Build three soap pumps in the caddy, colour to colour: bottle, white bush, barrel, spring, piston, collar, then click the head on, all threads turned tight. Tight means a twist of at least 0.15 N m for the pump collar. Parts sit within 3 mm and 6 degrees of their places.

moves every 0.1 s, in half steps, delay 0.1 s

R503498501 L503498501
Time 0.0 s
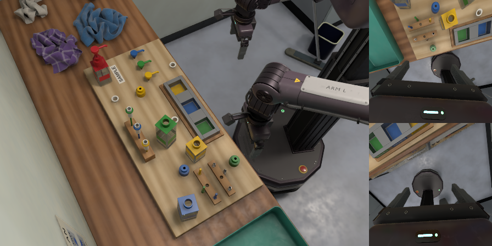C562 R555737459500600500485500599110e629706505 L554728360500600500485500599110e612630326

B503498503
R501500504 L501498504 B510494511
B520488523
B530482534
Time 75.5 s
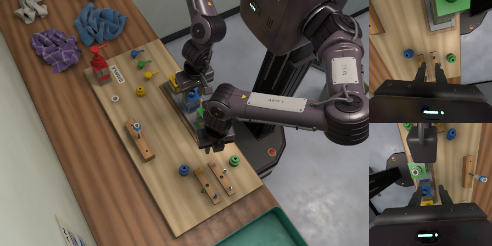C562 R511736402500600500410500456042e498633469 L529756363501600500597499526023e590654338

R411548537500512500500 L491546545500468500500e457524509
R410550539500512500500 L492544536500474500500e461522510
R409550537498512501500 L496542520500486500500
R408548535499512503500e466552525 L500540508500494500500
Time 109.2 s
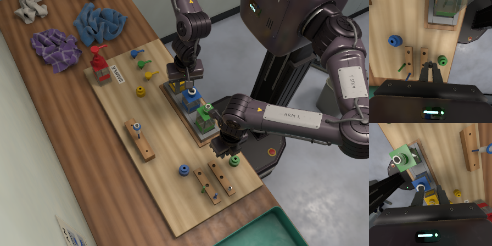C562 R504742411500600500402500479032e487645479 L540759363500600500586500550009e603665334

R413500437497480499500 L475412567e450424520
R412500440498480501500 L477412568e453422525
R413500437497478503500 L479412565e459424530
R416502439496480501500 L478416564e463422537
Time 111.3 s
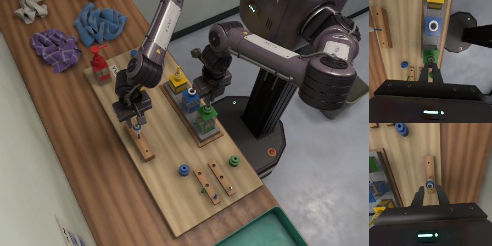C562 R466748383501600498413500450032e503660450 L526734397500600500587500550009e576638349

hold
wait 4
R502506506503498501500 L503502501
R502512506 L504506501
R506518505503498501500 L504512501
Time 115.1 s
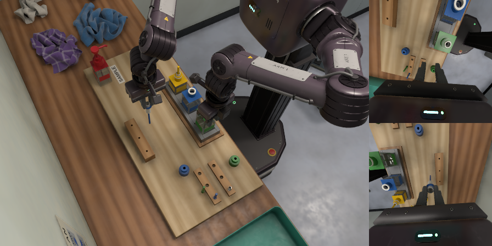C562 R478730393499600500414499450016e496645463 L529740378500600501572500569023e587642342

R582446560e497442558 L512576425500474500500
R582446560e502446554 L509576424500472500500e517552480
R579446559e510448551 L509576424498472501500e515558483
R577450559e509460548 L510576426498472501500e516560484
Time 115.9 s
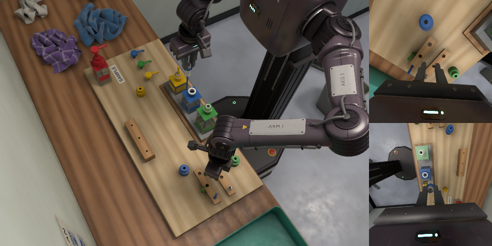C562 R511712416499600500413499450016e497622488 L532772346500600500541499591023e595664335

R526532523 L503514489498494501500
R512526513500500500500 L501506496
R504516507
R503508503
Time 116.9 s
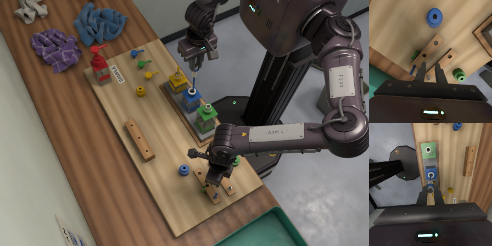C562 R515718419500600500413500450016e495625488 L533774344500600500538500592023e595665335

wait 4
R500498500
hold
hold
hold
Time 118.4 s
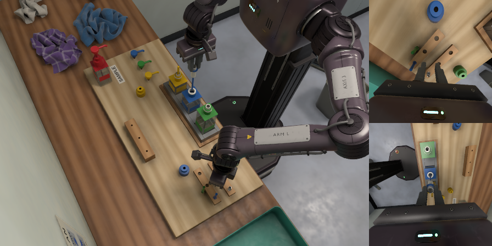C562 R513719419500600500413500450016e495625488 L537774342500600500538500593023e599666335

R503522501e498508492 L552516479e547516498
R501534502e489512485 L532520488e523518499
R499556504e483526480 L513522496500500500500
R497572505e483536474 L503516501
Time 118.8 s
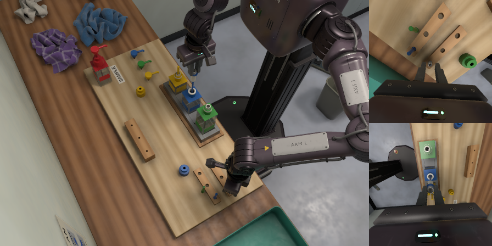C562 R514725418500600500413500450016e494628486 L547778338500600500538500593023e610670334

R499582504e485542471 L499508503
R501582502e486544469
R503570503e489540472
R503554503e491532480 L503498503
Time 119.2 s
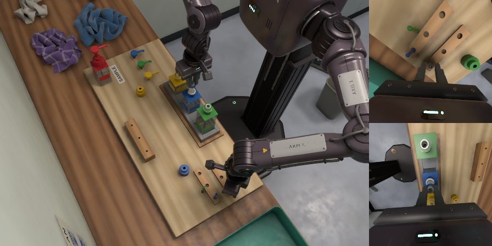C562 R513743419500600500413500450016e490636480 L546780338500600500538500593023e610671334

R501536504e496522487
R499518503
R501506502
hold
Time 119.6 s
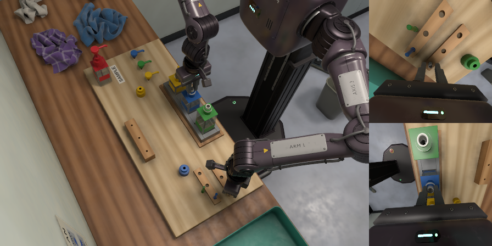C562 R513750418500600500413500450016e489641477 L547780338500600500538500593023e610672334

R501500504
hold
R501498504499498498510 L501498502500500500485
R501498504499498498509
hold
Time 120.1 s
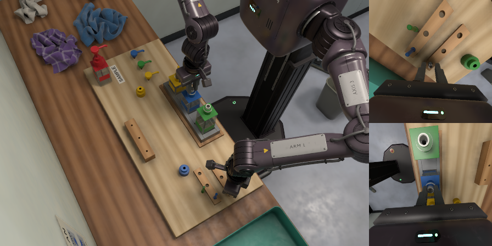C562 R513750419500600500414500449016e489641478 L547780338500600500538500593023e610672334

hold
hold
R501500502
R501498502 L501496504
R501484502 L501484502500500500497
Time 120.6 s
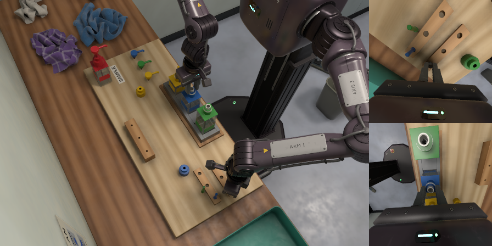C562 R513751419500600500414500449025e489641478 L547780338500600500538500593010e610671334

R499468504500500500527 L499468503
R492454507 L499452511
R483448512 L495442523
R466460517 L484440543500502500500
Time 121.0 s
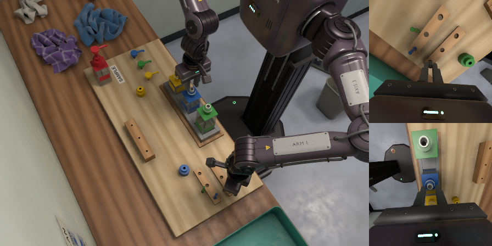C562 R512745419500600500414500449025e489638480 L546774338500600500538500593010e612670334

R450480522e496486533 L476446564500504500500
R439508526500502500500e491500526 L468444579500504500500
R435534527e485516519 L464440585499504498500
R429552529 L465438589499504498500e437462505
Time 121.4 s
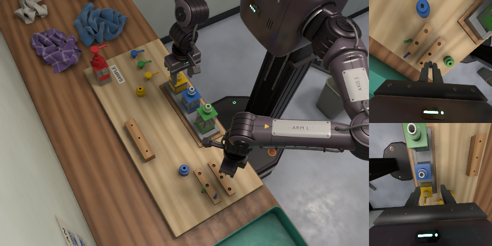C562 R501741423501600500413500450052e487636489 L540760353499600500540500592010e605665334

R422562531 L465438589500504500500e433442513
R418566534499500503500e475550520 L467440588500504500500e430434518
R419564536e467570529 L468438590502504499500e431432528
R418564534e471574528 L467438588502504499500e433438534
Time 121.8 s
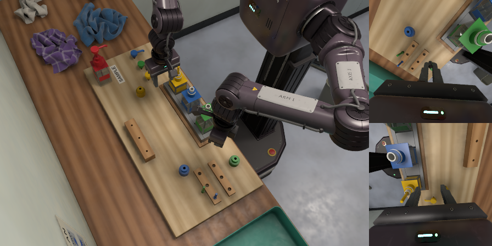C562 R486753429500600500413500450052e483643492 L533748369500600500542500591010e595655337

R422562533e478572524 L466442586500504500500e435438539
R437552526e485554513 L470452579500504500500e439450540
R452542521 L473462574500504500500e444468536
R471530513 L470478579502504499500e437484539
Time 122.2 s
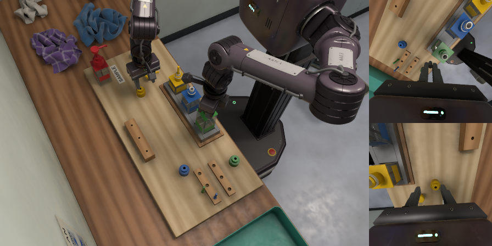C562 R469767435500600500413500450052e478657498 L526736388500600500545500589010e581642345

R487520506 L467488588502504499500e427492546
R496510501 L464494591501504502500e425496553
R501504502 L467498588501504502500e431498555
L474510571500504500500
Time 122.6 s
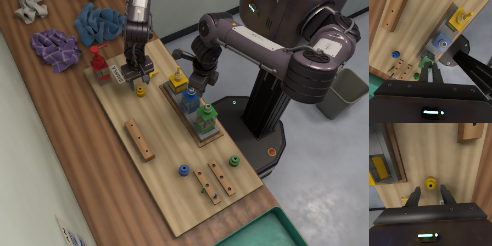C562 R464772437500600500413500450052e478660498 L517733409500600500548500588010e563639358

R503498501 L481524552
L491528530
L498526513503502501500
L501518504
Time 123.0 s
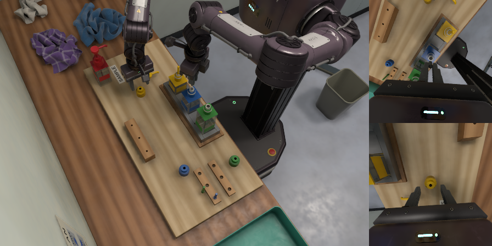C562 R464772438500600500413500450052e478660498 L514737419501600500549500587010e556641364

L502510499
hold
hold
hold
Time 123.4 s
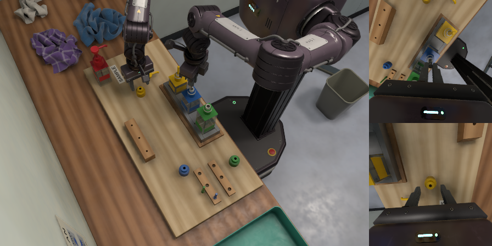C562 R464772437500600500413500450052e478660498 L513740419500600501550500587010e555643364

hold
hold
R503498497 L506498498
hold
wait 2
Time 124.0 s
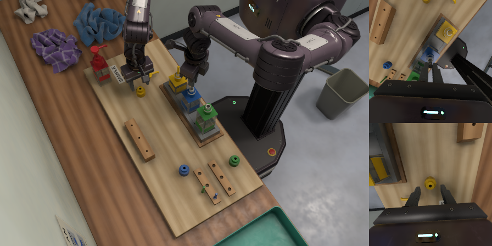C562 R464772437500600500413500450052e478660498 L514740419500600501550500587010e555643363

hold
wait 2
R503504501 L501504497
R503512501 L501508497498500501500
R503518501 L502512499
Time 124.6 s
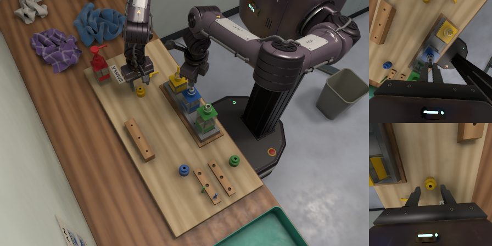C562 R464773437500600500413500450052e478661498 L513741418500600500550500587010e555643363

R502520499e499524490 L503514501
R502520499e498526494 L503514501
R503520501e499526496 L503512501
R504520501e500524494 L504514499
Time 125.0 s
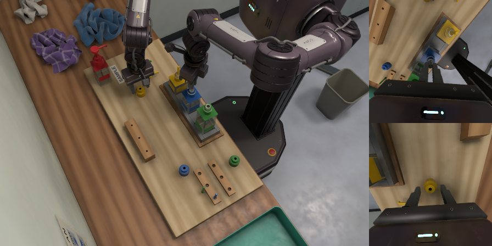C562 R464779437500600500413500450052e477666497 L513744419500600500550500587010e553645364

R502520499 L504516499
R502518499 L504514501
R502510499 L503510501
L502506499
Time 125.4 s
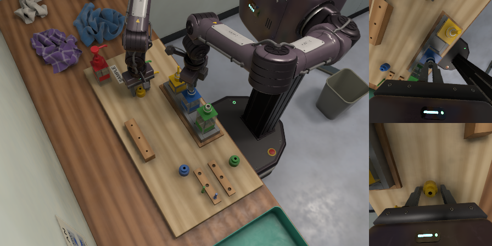C562 R464783437500600500413500450052e477669496 L513747419500600500550500587010e553647364

hold
R503498501502500499500
hold
hold
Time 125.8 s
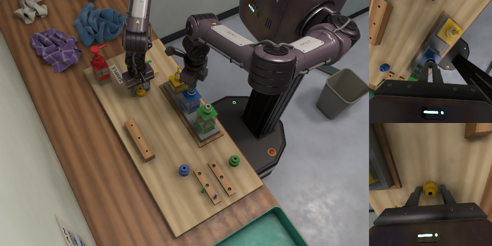C562 R464783437500600500413500450052e477669496 L513748419500600500550500587010e552647364

R503498501500500500478 L503500501500500500509
hold
hold
L502498499
hold
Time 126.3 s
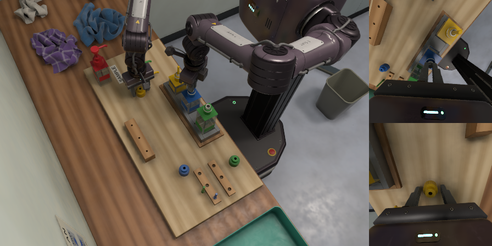C562 R464783437500600500413500450041e477669496 L513748419500600500550500587016e552647364

hold
R504496499 L504496499
R504484499 L504484499
R504468501500496500500 L503470497500500500503
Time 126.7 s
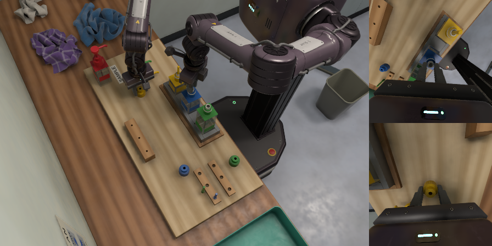C562 R464782437500600500413500450036e477668496 L513747418500600500550500587019e553646364

R515452502500488500500 L508460485500498500500e520474490
R528442504500478500500 L511456469
R537432503501468502500 L515468447500498500500
R543428503500464500500 L519488429500498500500
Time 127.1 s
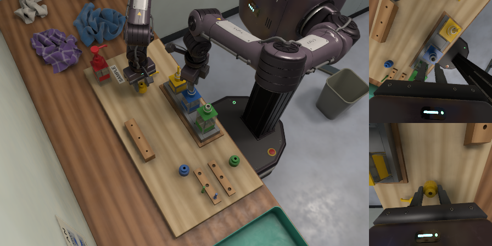C562 R467773437500600500418500442036e477662499 L514740415500600500549500587022e557642361

R542426501500462500500 L524500411500496500500
R543426503500462500500 L527506399500496500500e566504450
R543426503502462499500 L524510402500496500500e562506457
R543426503502462499500 L522516411500496500500e556512464
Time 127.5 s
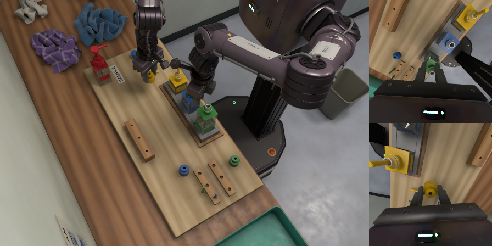C562 R477755438500600500441499419036e480650505 L519739394500600500547500588022e574642348

R544426505500462500500e517452507 L524528411500496500500e550518467
R542428506500464500500e518454509 L524536404498496501500
R539434504500466500500e517462507 L524540402498496501500
R539444503502466499500 L526540402500496500500
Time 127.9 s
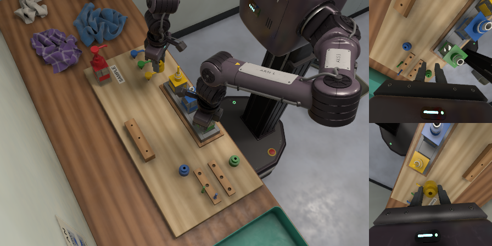C562 R486739439499600500466500406036e483639508 L524746373500600500544500590022e586647341

R539460504502464499500 L526540402500494500500
R542478506500464500500 L523540400e541542479
R541494504499464498500 L524538402498496501500e536546482
R539506504499464498500 L524538404498496501500e527544487
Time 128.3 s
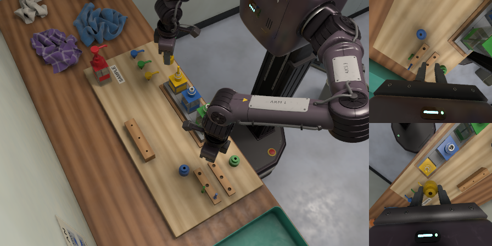C562 R493732439499600500489500401036e485636508 L528754354500600501541499591022e594653337

R535518506500468500500 L523536413498496501500
R529526506500474500500 L519534427500496500500
R518526505500484500500 L512530452e499530496
R508522504500492500500 L505524475
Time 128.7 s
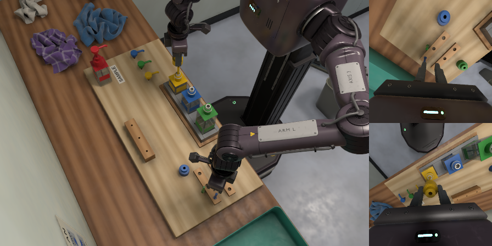C562 R502736440499600500515500401036e485636505 L533763332500600501538499592022e600662335

R503516503 L503516491
R503508503 L501508497
R501502504
hold
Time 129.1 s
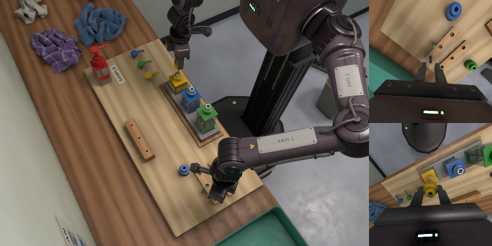C562 R502739440499600500517501401036e484637504 L534767330500600501539499592022e600664335

hold
hold
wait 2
R499498504 L500498506
L498498507
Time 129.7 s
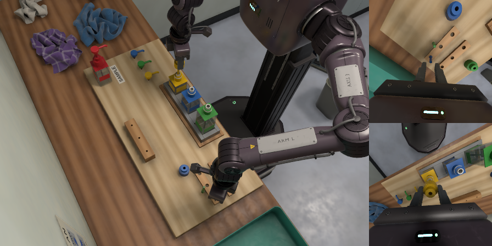C562 R502739440499600500517500401036e484637504 L534767330500600501538500592022e600664335

hold
R501500504
hold
hold
hold
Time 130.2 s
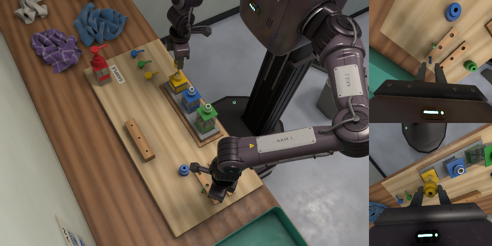C562 R502739440499600500517500401036e484637504 L533767330500600501538500592022e600664335

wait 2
R499502504498498501500
R495506506
R497510505
R499512504
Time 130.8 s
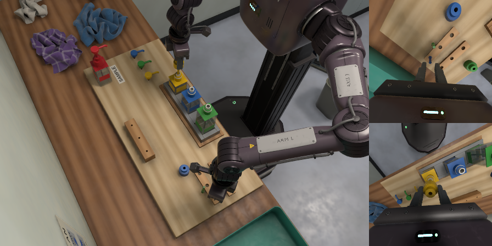C562 R501741440499600500518500402036e484638505 L533767330500600501538500592022e600664335

R501514502
R501520502
R501534504
R501548504
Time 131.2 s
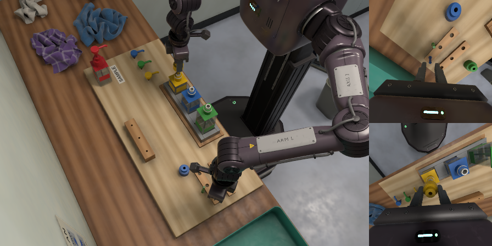C562 R501746440499600500518500402036e482641503 L534767330500600501538500592022e600664335

R501552504
R501546502e496524480
R501532502
R501518502 L503496503
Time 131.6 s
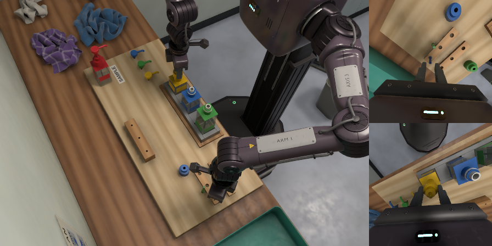C562 R501756440499600500518500402036e481646500 L533767330500600501538499592022e600664335

hold
R501502504
R501502504499500498500
hold
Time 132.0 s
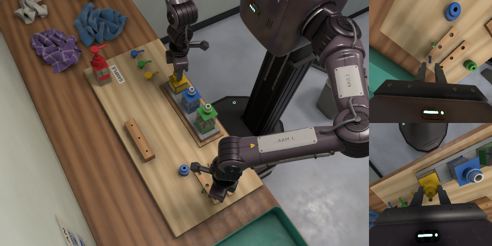C562 R501757440499600500518500402036e481647499 L534767330500600501538500592022e600664335

R501502504499506498500
R501502504500544500500
R501502504500584500500
R501502504499602498500e494522506
